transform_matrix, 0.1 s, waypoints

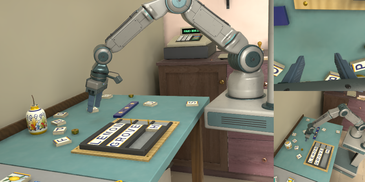R 580 385 69, 28 7 -96, -24 97 0, 60. Base. Camera -225 1309 398, 52 -82 -22, -85 -52 -8
matrix: -0.928 -0.244 0.281 0.580 -0.235 0.970 0.067 0.385 -0.289 -0.004 -0.957 0.069; gripper: 0.060
base: 0.000 0.000 0.000

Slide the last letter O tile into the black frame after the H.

matrix: -0.892 -0.271 0.361 0.659 -0.251 0.963 0.103 0.378 -0.376 0.001 -0.927 0.068
